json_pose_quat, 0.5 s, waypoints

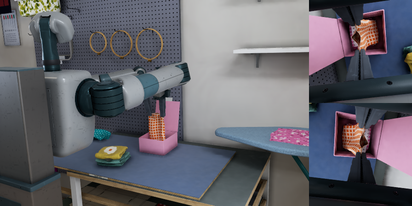R 803 -47 237, 20 11 -97, 98 0 20, 2. L 800 40 237, 19 -12 -97, -98 -2 -19, 2. Base. Camera -725 -896 657, 84 50 -20, 50 -86 -4
{"right": {"position": [0.803, -0.047, 0.237], "rotation": [0.031, 0.700, 0.705, 0.110], "gripper": 0.002}, "left": {"position": [0.800, 0.040, 0.237], "rotation": [0.028, -0.705, 0.700, -0.110], "gripper": 0.002}, "base": [0.000, 0.000, 0.000]}

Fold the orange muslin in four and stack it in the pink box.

{"right": {"position": [0.836, -0.047, 0.215], "rotation": [0.056, 0.698, 0.701, 0.132], "gripper": 0.000}, "left": {"position": [0.832, 0.039, 0.214], "rotation": [0.052, -0.701, 0.699, -0.135], "gripper": 0.000}}
